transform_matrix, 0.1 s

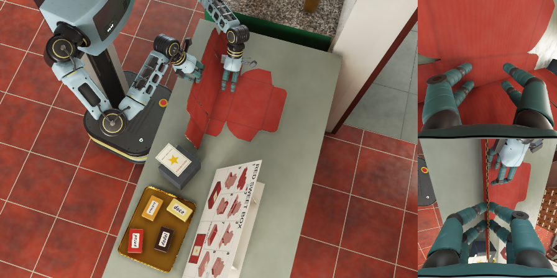R 431 -6 199, 38 18 -91, 90 14 40, 0, tips 19 -6 129, 19 7 131, -19 7 131, -19 -6 130. L 523 99 34, 12 -48 -87, 19 -85 49, 51, tips 19 34 131, 19 -34 131, -19 -33 131, -19 34 132. Base. Camera 834 -701 1685, -16 31 -94, 89 45 0
right matrix: -0.199 0.905 0.377 0.431 0.973 0.138 0.184 -0.006 0.115 0.403 -0.908 0.199; gripper: 0.000; thumb: 0.019 -0.006 0.129; index: 0.019 0.007 0.131; middle: -0.019 0.007 0.131; ring: -0.019 -0.006 0.130
left matrix: 0.974 0.195 0.116 0.523 0.227 -0.848 -0.479 0.099 0.005 0.492 -0.870 0.034; gripper: 0.051; thumb: 0.019 0.034 0.131; index: 0.019 -0.034 0.131; middle: -0.019 -0.033 0.131; ring: -0.019 0.034 0.132
base: 0.000 0.000 0.000

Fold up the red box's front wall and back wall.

right matrix: -0.191 0.904 0.382 0.441 0.975 0.129 0.184 -0.004 0.117 0.407 -0.906 0.201; thumb: 0.019 0.011 0.120; index: 0.019 -0.021 0.113; middle: -0.019 -0.022 0.112; ring: -0.019 0.023 0.111
left matrix: 0.974 0.197 0.115 0.523 0.228 -0.845 -0.483 0.099 0.003 0.497 -0.868 0.029; gripper: 0.059; index: 0.019 -0.041 0.132; middle: -0.019 -0.042 0.132; ring: -0.019 0.035 0.131
